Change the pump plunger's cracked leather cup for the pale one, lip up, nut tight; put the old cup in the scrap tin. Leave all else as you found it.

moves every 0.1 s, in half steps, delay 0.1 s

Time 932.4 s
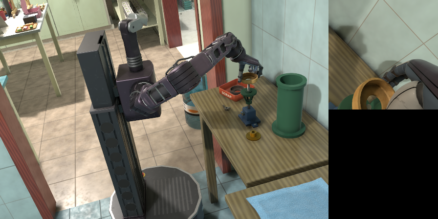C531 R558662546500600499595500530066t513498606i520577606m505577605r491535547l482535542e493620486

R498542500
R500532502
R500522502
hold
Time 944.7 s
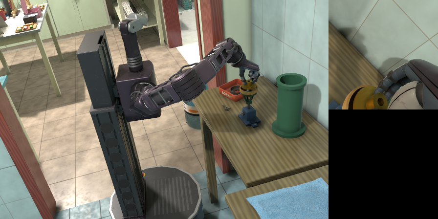C531 R558666546500600500595500530016t513523604i520553605m505552604r491536547l482535542e496626484

R500510502
R500510502e500498500
R498512502
R498510502
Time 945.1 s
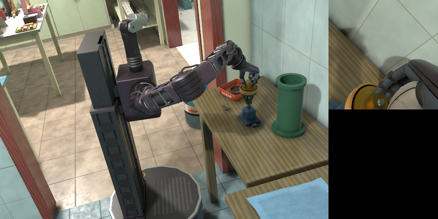C531 R558669546500600500595500530016t513523604i520553605m505552604r491536547l482535542e496627484

R500512502
R500510502
R498510502
R498506502m500494498
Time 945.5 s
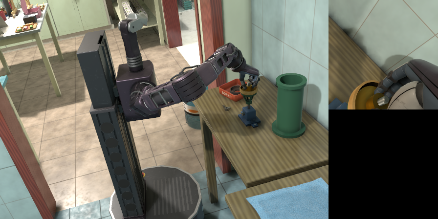C531 R558671546500600500595500530016t513523604i520553605m505552604r491536547l482535542e496627483

R500498502
R500498502
hold
Rt501520493
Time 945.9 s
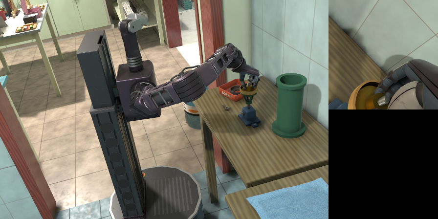C531 R558671546500600500595500530016t513523604i520553605m505552605r491536547l482535542e497627483

hold
hold
Rt501515496i499491497m500495498
R498498502t501505499i500497499m500498499
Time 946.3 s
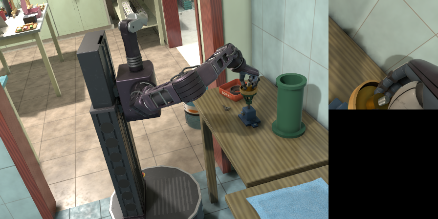C531 R558671546500600500595500530016t512524604i520553605m505552605r491536547l482535542e497627483

Rt501499500i500501500m500501500
Rt501497500i500503500m500503500
R500498502t500495500i499505500m500505500
Rt500491500i500511500m500511500r500499503l500499503
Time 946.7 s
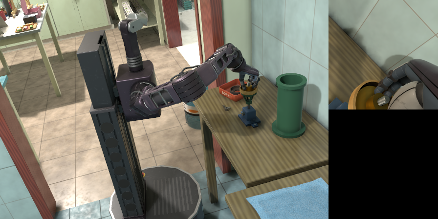C531 R557671546500600500595500530021t513521604i520555605m505554605r491536547l482535542e496627483

Rt500494500i500508500m500508500
Rt500497500r500498506l500498505
Rm500502500r500499503l500499502
hold
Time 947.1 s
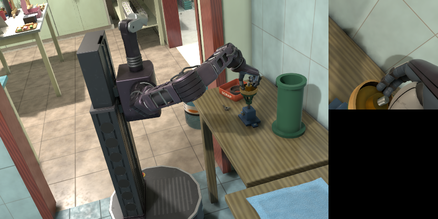C531 R558671546500600500595500530036t513515604i520564605m505563605r491534551l481533546e496627483

R498488502r500500502l501500501
R498474502
R492456509
R484440522500496500500r500500502l500500501
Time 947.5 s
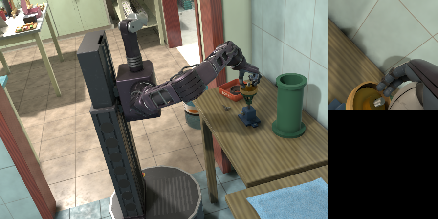C531 R557668546500600500595500530036t513515604i520564605m505564605r492534554l482533548e496627483

R466456545500492500500l500500501
R447490570500486500500l500500501e500474524
R442534575500482500500l500500501
R448568566500482500500l500500501
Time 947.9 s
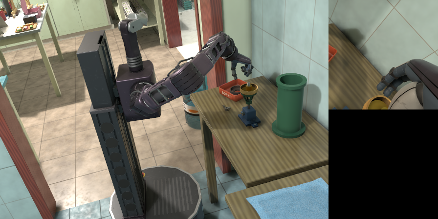C531 R550662556500600500593500536036t513515604i520564605m505564605r492534555l482533549e495622487

R458590553500482502500
R463594546500484502500
R468586541500484500500e531518518
R471574536500486500500
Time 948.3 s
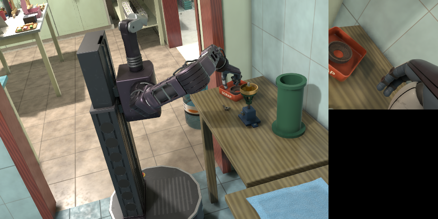C531 R542679566500600500588501547036t513515604i520564605m505564605r492534555l482533550e500624490

R477562528502490500500
R484552522502492500500
R490542512
R495530507
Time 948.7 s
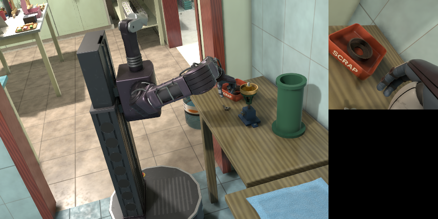C531 R538692571500600500585500553036t513515604i520564605m505564605r492534555l482533550e506628494

R497518504
hold
hold
hold
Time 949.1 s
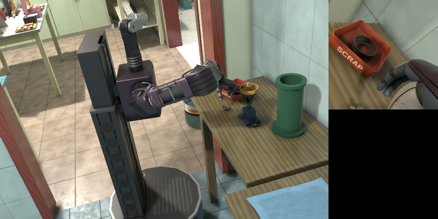C531 R537695571500600500585500553036t513515604i520564605m505564605r492534555l482533550e508630494

R500502500500496500500t500502500i500499500
R500508500500490500500t500507499i500496499m500497499r500500499l501500500
R498516500500482500500t500502500i500497500m500498500r500500501
R498520500498478500500t500507499i500496500m500497500r500500499
R498522502500476500500t500499500i500501500m500501500r500500501
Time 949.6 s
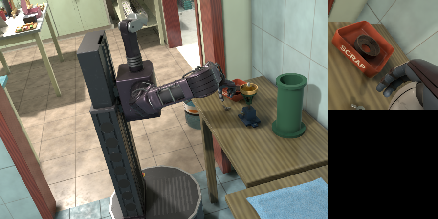C531 R537696571500600500581500559030t513519604i520561605m505562604r492534555l482533550e508632493

R500522502500476500500i500501500m500500501e501512492
R500528502500482500500
R498534500500488500500
R498538502
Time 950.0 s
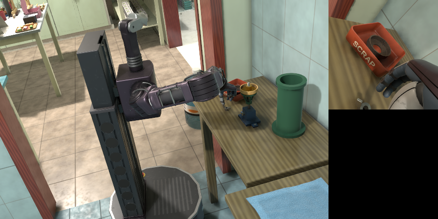C531 R537701571500600500571500570030t513518604i520561605m505562605r492534556l482533550e509635492

R500536500
R500528502
R498520502
R498510502
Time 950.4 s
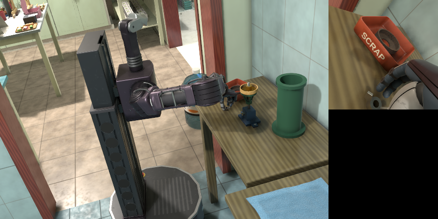C531 R537708571499600500569500572031t513518604i520561605m505562606r492534556l482533550e511640492

hold
hold
Rt500504500i500495500m500494499
hold
Ri500495500m500494500
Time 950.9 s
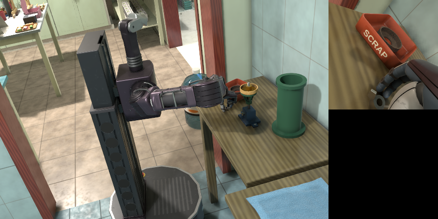C531 R537710571499600500569500572029t513519604i520561605m505560606r492534556l482533550e511641492

Rt500503500i500495500m500495500
Ri500495500m500496500
Rt500503500i500495500m500495500
Rt500503500i500495500m500495500
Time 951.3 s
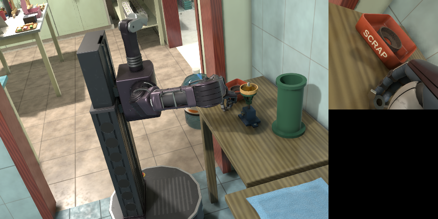C531 R537710571499600500569500572018t513523604i520554605m505553605r492534556l482533550e511641492

Rt500503500i500495500m500495500
Rt500502499i500499499m500499499
Rt501510498i499497499m500497498r500500498l500500499
Rt502517495i498494497m500494496l500500498
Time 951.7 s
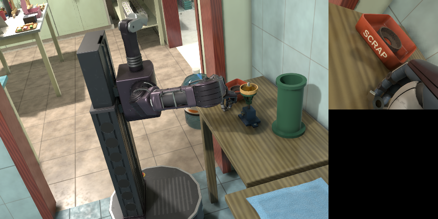C531 R537710571500600500569500572014t513523605i520550606m505550606r492534556l482533550e511641492

Rt502518494i498492497m500492496r500500497
Ri498490496m500491496l501500498
Rt501516495r500500498l501500498
Rm499492497r500500498
